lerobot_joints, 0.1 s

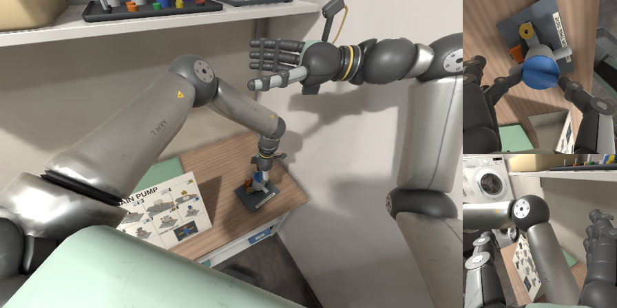R joints 63 13 -18 100 -78 21 160, 474 85 674, -23 97 -7, 97 23 -2, 126, tips 0 -75 145, 23 74 147, 0 74 147, -23 74 147. L joints 102 -1 -138 77 -45 21 -162, 577 31 168, 0 0 -100, -89 -45 0, 52, tips 0 36 144, 23 -78 145, 0 -34 146, -23 -80 144. Torso joints 906. Base. Camera 131 24 810, 62 21 -76, 32 -95 0
{"right_j1.pos": 62.5, "right_j2.pos": 13.4, "right_j3.pos": -18.3, "right_j4.pos": 100.1, "right_j5.pos": -78.2, "right_j6.pos": 21.2, "right_j7.pos": 160.3, "right_grip.pos": 100, "right_thumb_x.pos": 0.0, "right_thumb_y.pos": -75.3, "right_thumb_z.pos": 145.1, "right_index_x.pos": 23.0, "right_index_y.pos": 73.6, "right_index_z.pos": 146.7, "right_middle_x.pos": 0.0, "right_middle_y.pos": 73.6, "right_middle_z.pos": 146.7, "right_ring_x.pos": -23.0, "right_ring_y.pos": 73.6, "right_ring_z.pos": 146.7, "left_j1.pos": 101.9, "left_j2.pos": -1.4, "left_j3.pos": -137.9, "left_j4.pos": 76.8, "left_j5.pos": -44.7, "left_j6.pos": 21.2, "left_j7.pos": -161.5, "left_grip.pos": 41, "left_thumb_x.pos": 0.0, "left_thumb_y.pos": 35.5, "left_thumb_z.pos": 144.3, "left_index_x.pos": 23.0, "left_index_y.pos": -78.4, "left_index_z.pos": 144.8, "left_middle_x.pos": 0.0, "left_middle_y.pos": -34.2, "left_middle_z.pos": 146.0, "left_ring_x.pos": -23.0, "left_ring_y.pos": -79.7, "left_ring_z.pos": 144.2, "t1.pos": 906.3, "forward.pos": 0.0, "left.pos": 0.0, "turn_left.pos": 0.0}

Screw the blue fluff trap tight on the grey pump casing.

{"right_j1.pos": 62.5, "right_j2.pos": 13.4, "right_j3.pos": -18.3, "right_j4.pos": 100.0, "right_j5.pos": -78.2, "right_j6.pos": 21.3, "right_j7.pos": 160.2, "right_grip.pos": 100, "right_thumb_x.pos": 0.0, "right_thumb_y.pos": -75.3, "right_thumb_z.pos": 145.1, "right_index_x.pos": 23.0, "right_index_y.pos": 73.6, "right_index_z.pos": 146.8, "right_middle_x.pos": 0.0, "right_middle_y.pos": 73.6, "right_middle_z.pos": 146.8, "right_ring_x.pos": -23.0, "right_ring_y.pos": 73.6, "right_ring_z.pos": 146.8, "left_j1.pos": 99.0, "left_j2.pos": 0.8, "left_j3.pos": -132.4, "left_j4.pos": 75.2, "left_j5.pos": -50.7, "left_j6.pos": 18.5, "left_j7.pos": -141.3, "left_grip.pos": 51, "left_thumb_x.pos": 0.0, "left_thumb_y.pos": 41.5, "left_thumb_z.pos": 144.3, "left_index_x.pos": 23.0, "left_index_y.pos": -97.4, "left_index_z.pos": 133.8, "left_middle_x.pos": 0.0, "left_middle_y.pos": -39.7, "left_middle_z.pos": 146.3, "left_ring_x.pos": -23.0, "left_ring_y.pos": -93.7, "left_ring_z.pos": 136.2, "t1.pos": 906.3, "forward.pos": 0.0, "left.pos": 0.0, "turn_left.pos": 0.0}
